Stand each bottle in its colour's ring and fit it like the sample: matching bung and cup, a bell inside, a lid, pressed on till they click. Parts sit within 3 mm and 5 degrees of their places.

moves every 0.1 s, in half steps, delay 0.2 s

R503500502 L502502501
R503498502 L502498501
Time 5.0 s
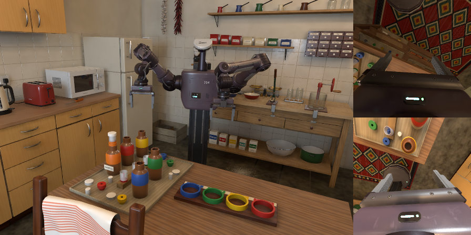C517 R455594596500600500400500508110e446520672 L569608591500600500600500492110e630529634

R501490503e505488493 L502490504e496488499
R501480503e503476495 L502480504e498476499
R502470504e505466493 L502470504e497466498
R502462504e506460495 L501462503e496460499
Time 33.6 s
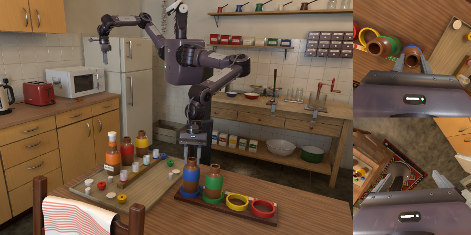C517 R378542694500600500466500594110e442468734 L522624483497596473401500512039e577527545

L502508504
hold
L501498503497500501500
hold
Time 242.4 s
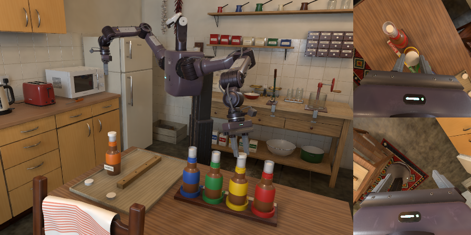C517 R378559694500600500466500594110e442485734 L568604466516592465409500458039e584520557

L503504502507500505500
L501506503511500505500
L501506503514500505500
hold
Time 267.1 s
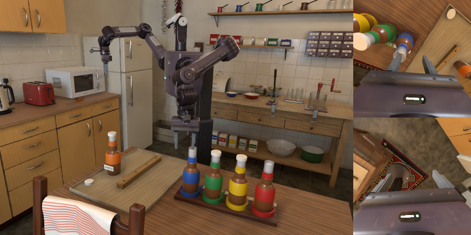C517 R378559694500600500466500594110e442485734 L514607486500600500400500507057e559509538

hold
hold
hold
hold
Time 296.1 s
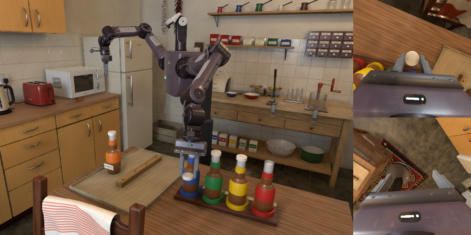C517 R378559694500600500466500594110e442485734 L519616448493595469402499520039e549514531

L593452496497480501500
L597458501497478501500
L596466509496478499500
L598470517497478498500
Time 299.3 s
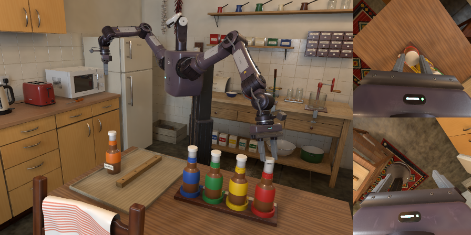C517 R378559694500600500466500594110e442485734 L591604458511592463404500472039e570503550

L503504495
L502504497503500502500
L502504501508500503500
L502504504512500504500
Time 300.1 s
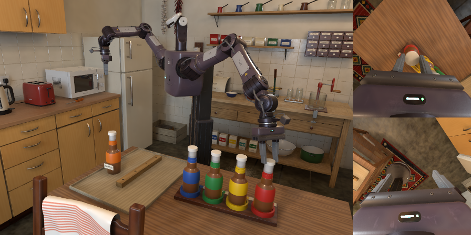C517 R378559694500600500466500594110e442485734 L592605457508595470404500472039e568506546

hold
hold
hold
L501510503504500501500
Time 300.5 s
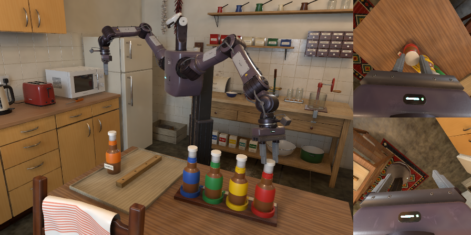C517 R378559694500600500466500594110e442485734 L592605457508596472404500472039e567506545

L501520503507500500500
L501526503504500501500
L501534503
L502540501
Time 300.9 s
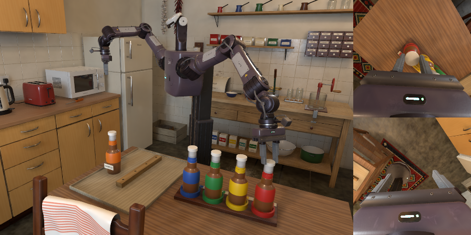C517 R378559694500600500466500594110e442485734 L592606457508596474404500472039e566507544

L501546503
hold
L499544502
hold
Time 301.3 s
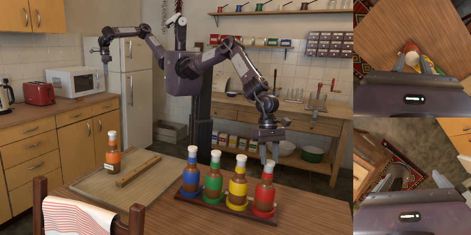C517 R377560695501600500466501594110e442485734 L592606457508596472404500472039e567509543

hold
hold
hold
hold
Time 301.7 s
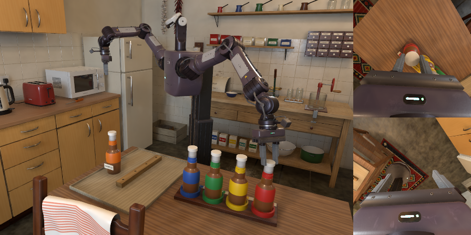C517 R377560695500600500466500594110e442485734 L592607457508596472404500472039e567509543

hold
hold
L501520503
L501506503506502502518
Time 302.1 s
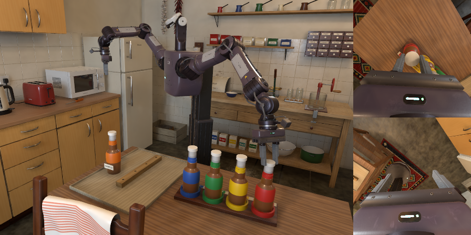C517 R377560695500600500466500594110e442485734 L592607457508596472404500472039e567509543

L501502503
L501502503503500499500
hold
hold
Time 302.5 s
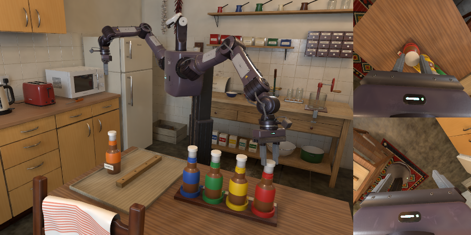C517 R378559694500600500466500594110e442485734 L592607457507596474404499472039e567508544

hold
L503498502
L503490502
L501478503
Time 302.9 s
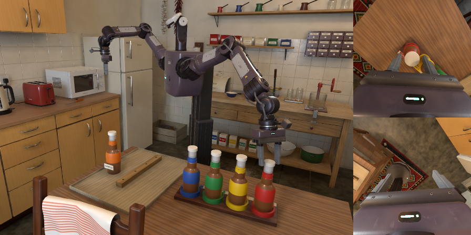C517 R378559694500600500466500594110e442485734 L591607457507597475404500472057e566508543

L493460507497504501500
L484446513497506501500
L465448526496508499500
L441462539494512498500
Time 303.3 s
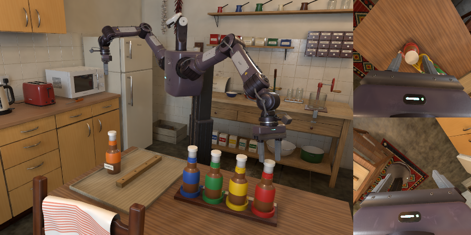C517 R378559694500600500466500594110e442485734 L591602457507596474404500474057e566505545

L424478550494514498500
L415488555493514500500
L414490557493512500500
L415492555494512501500e510474546
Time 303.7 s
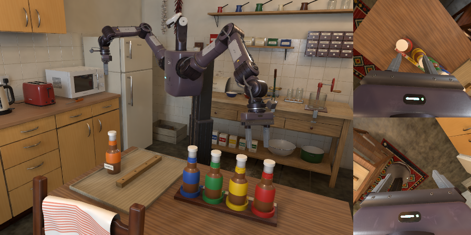C517 R378559694500600500466500594110e442485734 L576593466506595469401500483057e566490558

L424494550494512501500e548516543
L435494540496510499500e580556539
L446494536497508501500e568560525
L456496532e537540513
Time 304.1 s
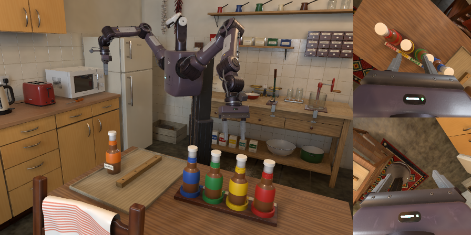C517 R377559694500600500466500594110e442485734 L559591476503593464400500491057e571489566

L466498525500502500500e518524505
L476498517e512516501
L486500510e506508499
hold
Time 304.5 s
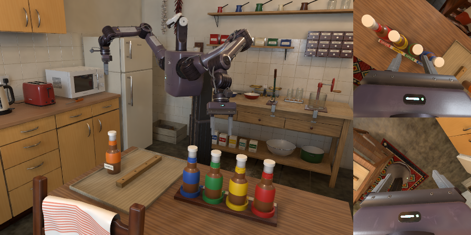C517 R378559694500600500466500594110e442485734 L548589483502593462400500495057e582500570

hold
hold
hold
hold
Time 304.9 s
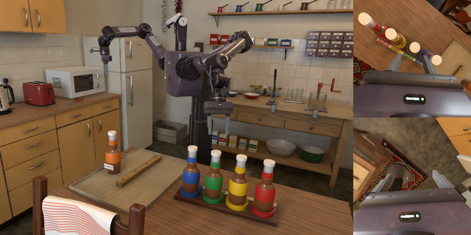C517 R378559694500600500466500594110e442485734 L547589484502593463400500495057e583501570

hold
L499502502
hold
hold
hold
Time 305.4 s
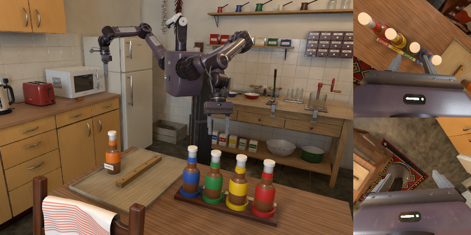C517 R378559694500600500466500594110e442485734 L547589484502593463400500495057e582501570

B498503504
B492511514
B484522527
B476533539
B469541549
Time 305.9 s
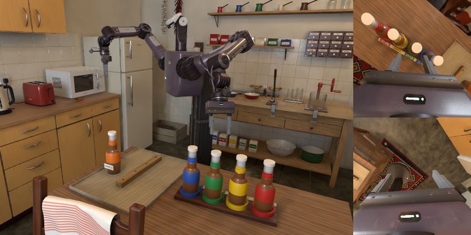C517 R378560691501600500464501593110e443485731 L551589484503593462400501493057e586501569

B465545555
B463547558
B463547558
B466544555
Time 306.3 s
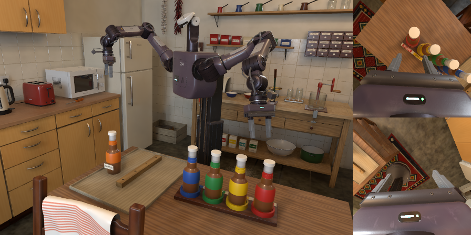C517 R397559653500600500449500586110e454485701 L602590477509593464403500477057e626501570

B471538548
B476531539
B483523528
B492512515
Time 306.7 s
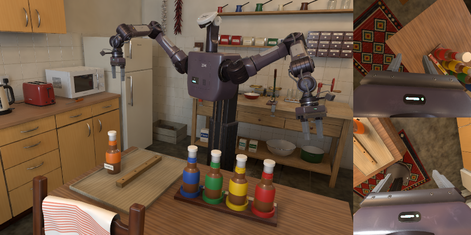C517 R418559624500600500437500578110e464486682 L646590480514593465407500463057e651501574

B498505507
B499509510
B497520521
B494532532
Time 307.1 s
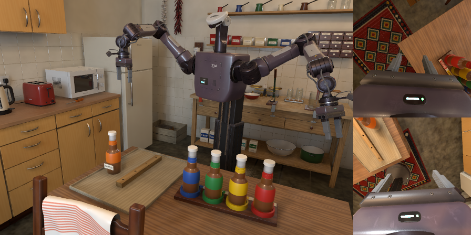C517 R426559613500600500432500574110e470486672 L663589484516593466410500457057e664501577

B492542541
B491548548
B489552553
B489553555
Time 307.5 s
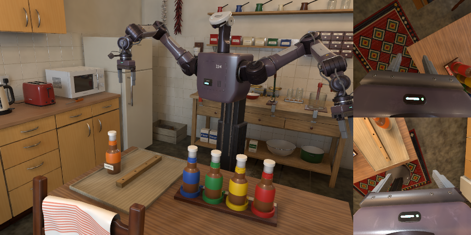C517 R437560593501600500426501568110e477485657 L685589485520593468414501449057e678501577

B489551553
L495498507 B490548550
B492543545
B493535537
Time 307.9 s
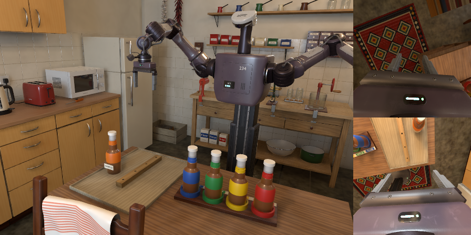C517 R467559556500600500416500554110e494485627 L729590491524593472424500436057e705501582

B495526528
B497516517
B499506506
hold
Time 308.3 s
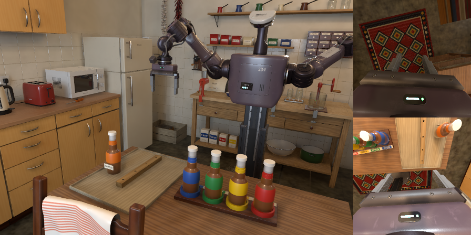C517 R493559534500600500410499543110e510486607 L761590502527593475432500427057e725501589

hold
hold
hold
hold
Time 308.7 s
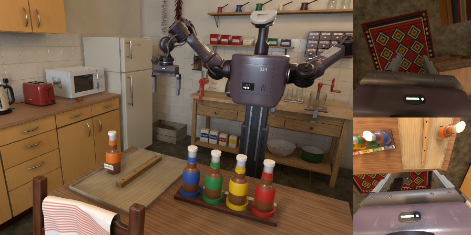C517 R491560534501600500410500543110e510486607 L759589503528593475432500426057e725501589

hold
hold
hold
hold
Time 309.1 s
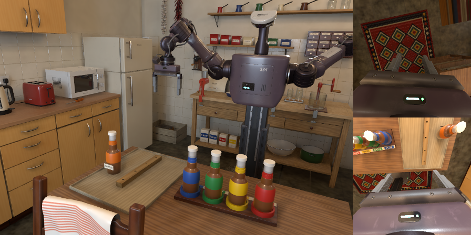C517 R493559533500600500410500543110e510485607 L761590503527593475432500426057e725501589

L497506498500502500500
L490516486497508501500
L480530469493516503500
L466542454491526503500
